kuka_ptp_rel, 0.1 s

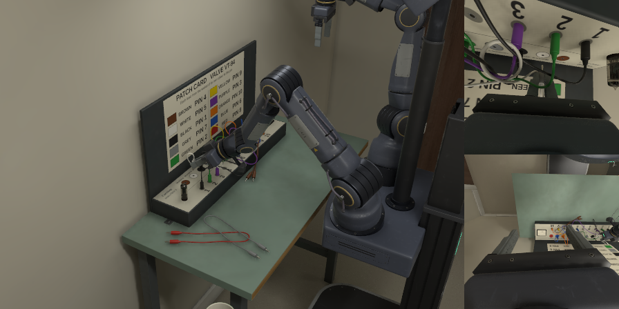R joints -41 8 -40 66 -16 108 -9, 393 -308 463, -1 0 -100, -10 100 0, 100. L joints -17 48 -11 103 -133 33 140, 635 157 115, 80 14 -59, -18 98 0, 10. Torso joints 517. Base. Camera -248 1397 1110, 43 -73 -53, -86 -51 0

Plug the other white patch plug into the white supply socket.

L: PTP_REL {A1 0.21, A2 0.20, A3 0.16, A4 0.07, A5 -0.38, A6 0.25, A7 0.32}
L: GRIP(0.0)
